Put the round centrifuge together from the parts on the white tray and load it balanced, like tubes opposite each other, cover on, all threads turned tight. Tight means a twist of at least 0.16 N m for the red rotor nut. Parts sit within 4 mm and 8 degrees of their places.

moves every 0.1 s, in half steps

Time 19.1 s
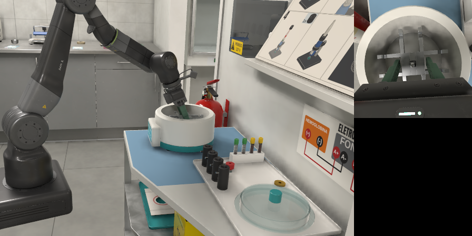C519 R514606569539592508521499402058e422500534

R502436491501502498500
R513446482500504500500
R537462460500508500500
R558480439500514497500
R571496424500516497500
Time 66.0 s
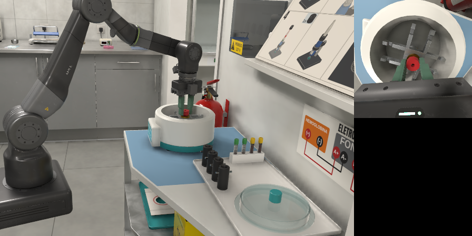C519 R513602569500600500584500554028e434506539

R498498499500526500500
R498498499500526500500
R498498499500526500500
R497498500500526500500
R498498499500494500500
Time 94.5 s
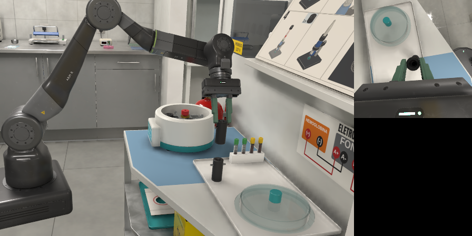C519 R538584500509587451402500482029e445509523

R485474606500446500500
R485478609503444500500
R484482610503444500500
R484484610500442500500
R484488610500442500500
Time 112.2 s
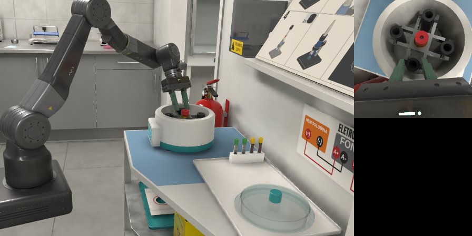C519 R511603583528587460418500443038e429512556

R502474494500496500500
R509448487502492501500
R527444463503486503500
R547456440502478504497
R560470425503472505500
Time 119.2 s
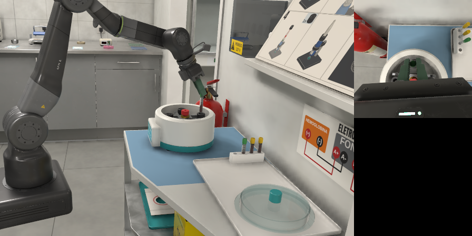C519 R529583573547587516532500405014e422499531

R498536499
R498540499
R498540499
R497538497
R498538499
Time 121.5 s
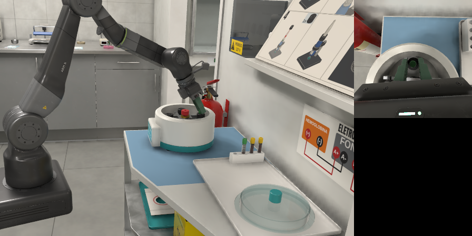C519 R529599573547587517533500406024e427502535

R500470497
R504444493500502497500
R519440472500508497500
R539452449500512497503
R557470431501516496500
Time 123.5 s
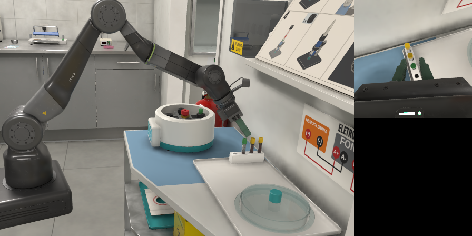C519 R565604529561580501502500400029e449512524

R495540503
R497532500
R497518500
hold
hold
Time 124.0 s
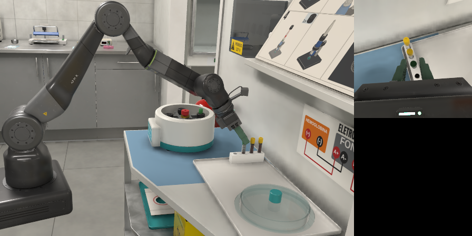C519 R565610529561579501502500400029e452514525

R498498499501500498480
R498498499
hold
hold
hold
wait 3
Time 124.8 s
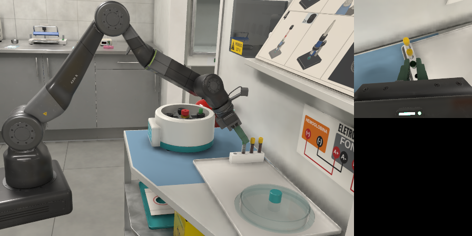C519 R565610529561579502502500400014e452514525

R497470500
R496444502
R489428504
R478426510500498500500
R459422523500494500500
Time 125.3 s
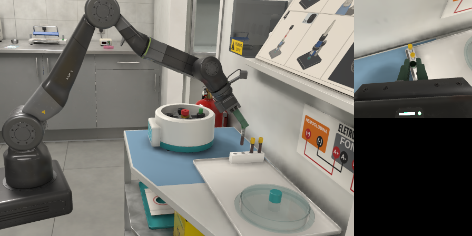C519 R563597530561579502503501400014e445509524

R437426536499490502500
R422436544499488502500
R415446546500488500500
R411456548500488500500
R410462549500486500500
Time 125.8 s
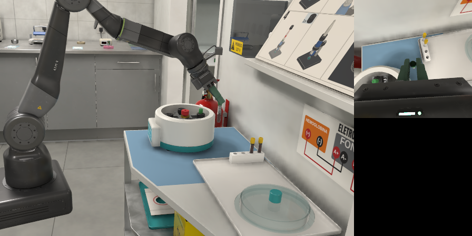C519 R543580541561579508513500401014e424498522

R409466551500484500500
R407470552502482501500
R407476552502482501500
R405482552500482500500
R405488552500480500500
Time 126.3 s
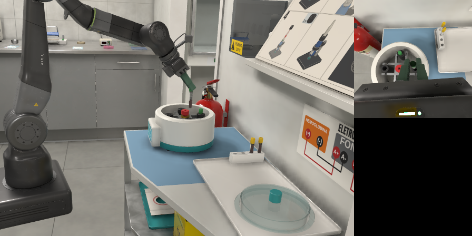C519 R515573557559579518530499405014e403492518

R407496552502480501500
R420512547500482503500
R436526537499486502500
R462536523500490500500
R485536508
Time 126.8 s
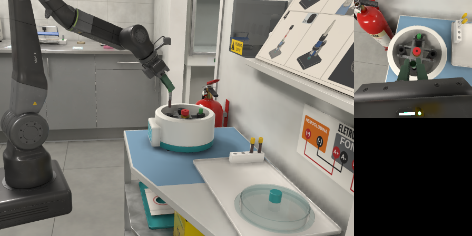C519 R499578567556579526543499409014e393491514

R497524500
R500508500
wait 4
R501500498
hold
hold
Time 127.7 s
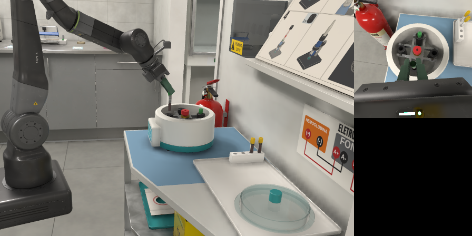C519 R499580567556579526543500410014e394491515

hold
R500512500
R501524498
R501534498
R501538498
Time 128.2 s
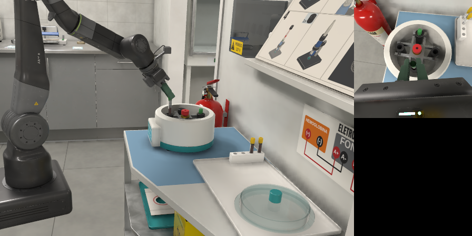C519 R499586567556579526543500410014e397491516

R498542499
R498540499
R498542499
R500540500
R500530500
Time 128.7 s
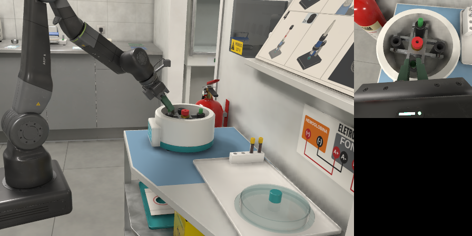C519 R499597567555579526543500410014e403493521

R498522499
R498510499
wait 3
R500500500500500500510
hold
hold
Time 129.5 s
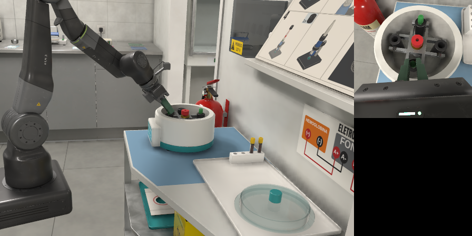C519 R499599567556579526543500410014e404493522

hold
hold
hold
R498498499
hold
hold
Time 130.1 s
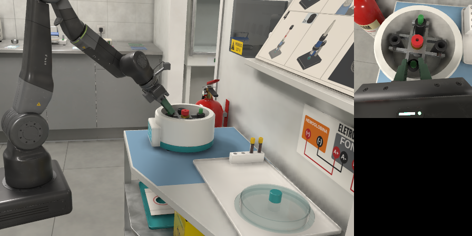C519 R499599567556579526543500410024e404493522

hold
R501472498
R507448495500502503500
R527446484500506503500
R553462472500512503500
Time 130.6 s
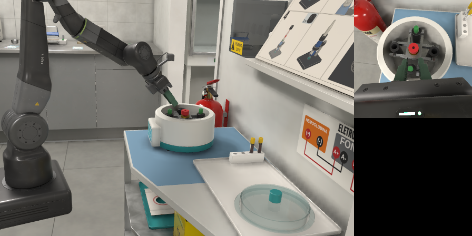C519 R504590564555580524540500408024e401492519

R579478460499516504500
R594488455498518506503
R600496451499520504500
R598502450499520504505
R597506449499518504500
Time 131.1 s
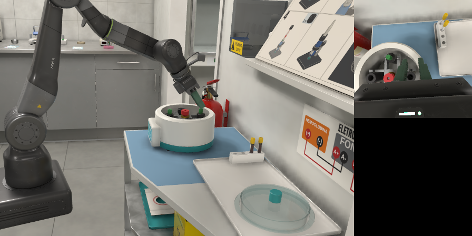C519 R530589552554583514523501403029e417496523

R597510449499516504506
R596512450499516504500
R596514453497516503500
R596518453497516503500
R594522452499514502500
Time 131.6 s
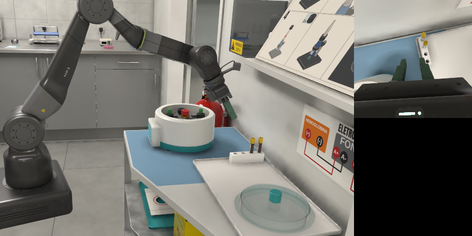C519 R556593539552585505509501400030e439506526

R589526455499512502500
R579528460499510502500
R555532470498508499500
R527534484
R507520495
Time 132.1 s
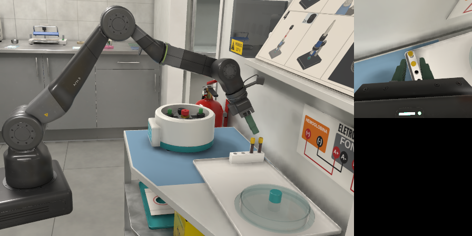C519 R572602530551586501502500400030e456517525

R500504500500500500500
hold
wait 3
R496498502
R496496502
R496496502
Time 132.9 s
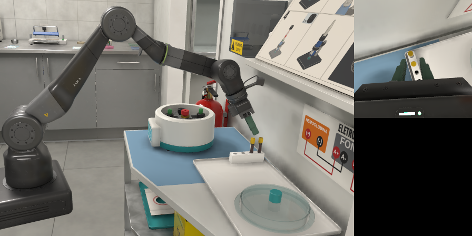C519 R572602531551586501502500400030e456518526

hold
hold
hold
R498518499
R498536499
R500540500
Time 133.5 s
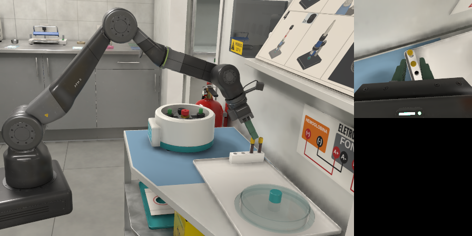C519 R572606531551586501502500400030e457519526

R497530500
R497518500
hold
hold
R497496500500500500479
hold
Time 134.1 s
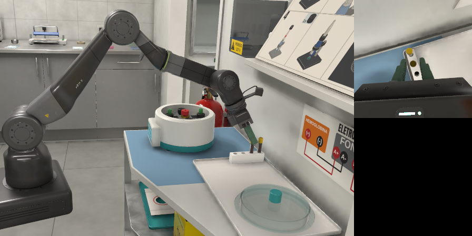C519 R572611531551586501502500400030e459520526

hold
hold
hold
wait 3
R497482500
R497464500
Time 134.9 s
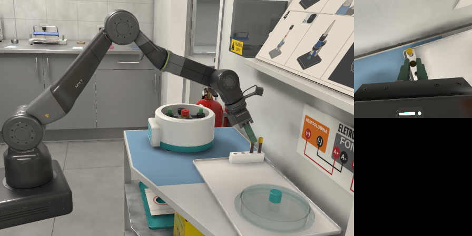C519 R572609531551586501502500400014e458520526

R497454500
R493456502
R472456511500498500500
R449454519500496500500
R431448528500494500500
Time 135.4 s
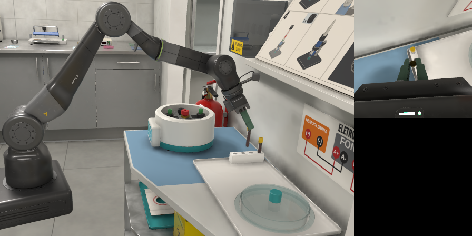C519 R567597533551586502504500400014e451513526

R424442533500494500500
R422440536500494500500
R420442534500492500500
R420444534500492500500
R417446534500492500500
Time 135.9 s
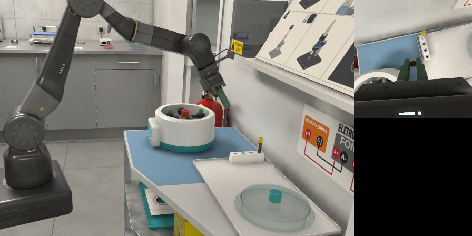C519 R546582542552585505510500401014e430501525

R415450535499490502500
R413456536499490502500
R415468537502488501500
R419484536502488501500
R435506526500492500500
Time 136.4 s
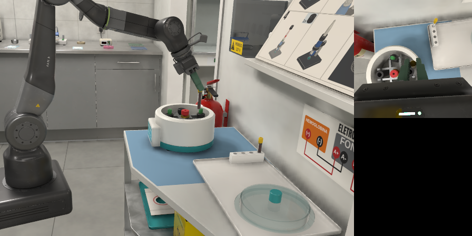C519 R523573552551586510520500402014e410494521

R457528516500494500500
R479538509
R492538503
R497524500
hold
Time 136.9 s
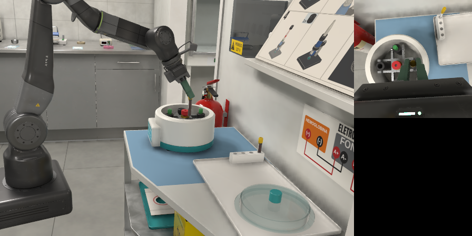C519 R517581555550586512523500403014e408493521

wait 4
R500500497
hold
hold
hold
R500510500
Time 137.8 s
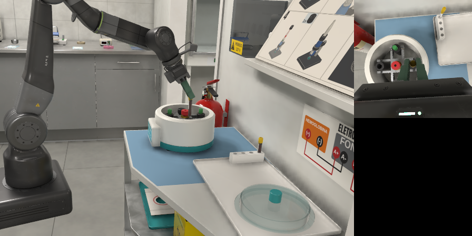C519 R518581554550586512523500403014e408493521

R500524500
R500534500
R498538499
R498538499
R497540500
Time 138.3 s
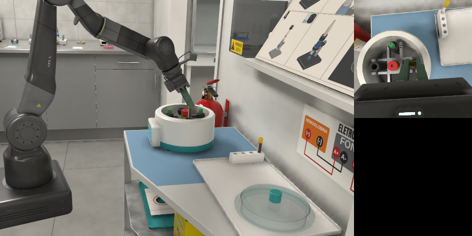C519 R518590554550586512523500403014e412495523

R499540502
R500538500
R498530499
R497520497
R498508499
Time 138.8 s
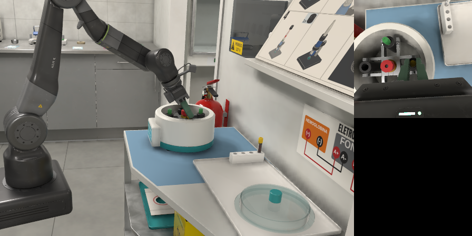C519 R518599554550586512523500403014e416496525

hold
hold
R497500500500500500510
R497498500
R498498499
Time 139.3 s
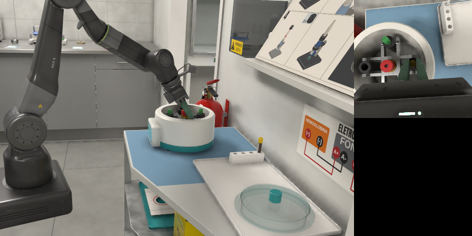C519 R518599554550586512523500403021e416496525

hold
hold
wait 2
R500474500
R504454498
R525460490500504500500
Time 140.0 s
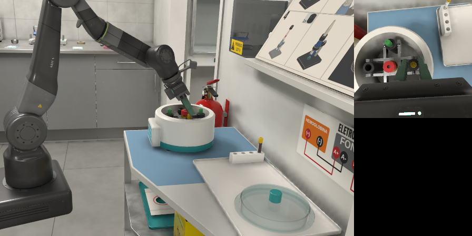C519 R518594554550586512523500403024e414495524

R552478479500508500500
R577494472500510500500
R591500468500510500504
R597506464500510500500
R597508464500510500506
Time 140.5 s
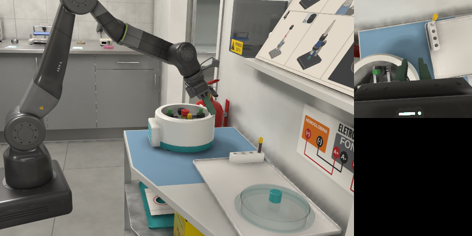C519 R539592547551586508514500401024e429501526

R594512465498510499500
R594514465500510497500
R595514466501508498500
R593514466501508498500
R588516468500508497500
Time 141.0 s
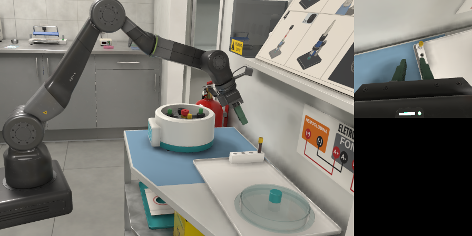C519 R566597537551586503506500400030e450513527

R580518471498506499500
R558520479498504499500
R530520489
R510512495
hold
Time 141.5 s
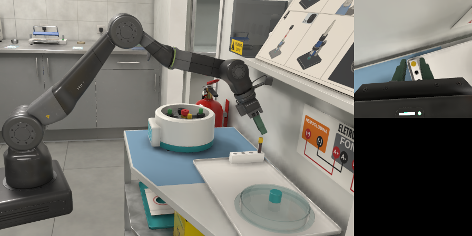C519 R579602532551586501503500400030e461523527

hold
hold
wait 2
R497496503
hold
hold
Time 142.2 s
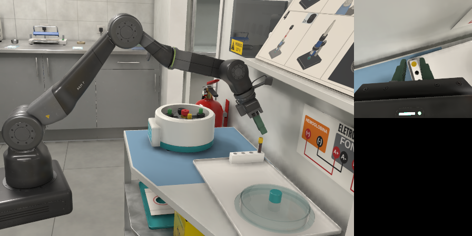C519 R579602533552586501503500400030e461523527

hold
R497518500500502500500
R497536500
R497540500
R496532499
R497516500
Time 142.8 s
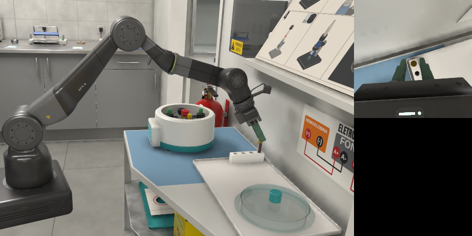C519 R579610533552586501502500400030e463525528

hold
hold
R498498499500500500479
hold
R497498500
hold
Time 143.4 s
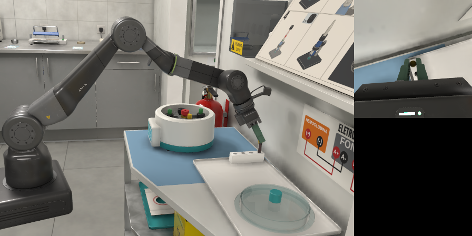C519 R579611533552586501502500400014e463525528

hold
hold
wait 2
R497480500
R497462500
R497454500
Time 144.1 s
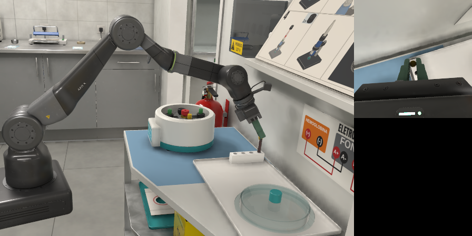C519 R579607533552586501502500400014e462524527

R493460502
R474468512500498500500
R449472525501494498500
R428472541500492500500
R417470550500490500500
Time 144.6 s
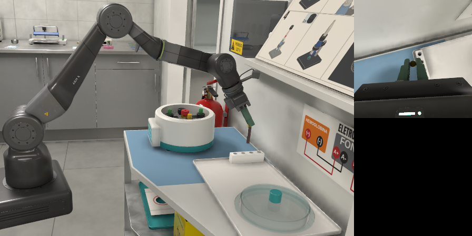C519 R567597539552585503506500400014e453516528

R422460554500490500500
R429448552500490500500
R434440552500490503500
R437436551500490503500
R436438553500488500500
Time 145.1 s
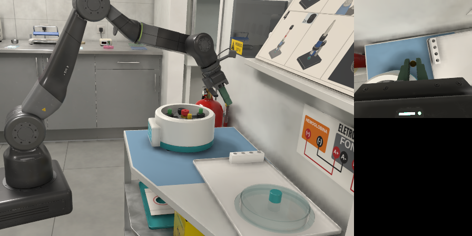C519 R549583554551586508516500401014e435505529

R432442555500488500500
R426452558500486500500
R424464561502486501500
R421476561502484501500
R420486563500484500500
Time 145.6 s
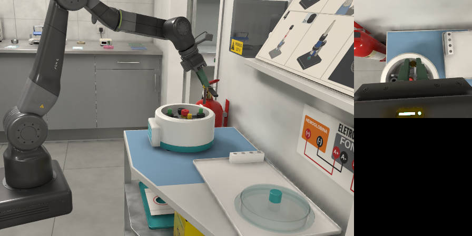C519 R529573570550585515529500404014e419498528

R418494564500482500500
R418502561502482501500
R430516551502484501500
R446528541500488500500
R469534524
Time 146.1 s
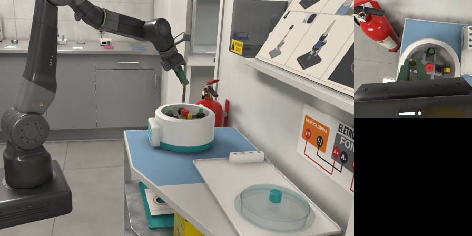C519 R511577585547585521542500409014e409495528

R487534510500496500500
R497522500
hold
hold
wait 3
R500498497
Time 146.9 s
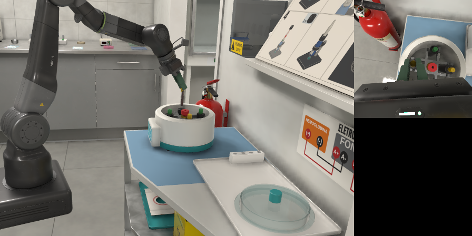C519 R511581585547585522543500410014e410495529

hold
hold
hold
R501512498
R501524498
R501534498
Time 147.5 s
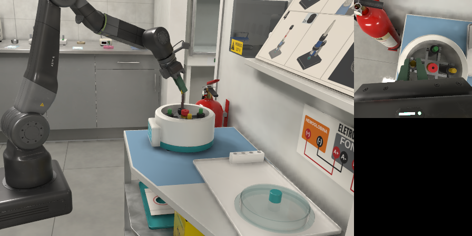C519 R511584585547585522543500410014e411496530

R498540499
R498542499
R498540499
R498540499
R498540499
